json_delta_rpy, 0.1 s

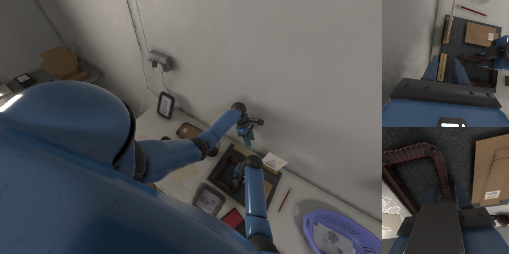R 461 -26 889, -1 0 -100, 0 -100 0, 46. L 633 34 1015, 0 -58 -82, -100 0 0, 36. Base. Camera 88 44 1746, 46 36 -81, 61 -79 0

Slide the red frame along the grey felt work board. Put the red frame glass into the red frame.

{"right": {"position": {"x": -0.5, "y": -0.2, "z": -2.3}}}
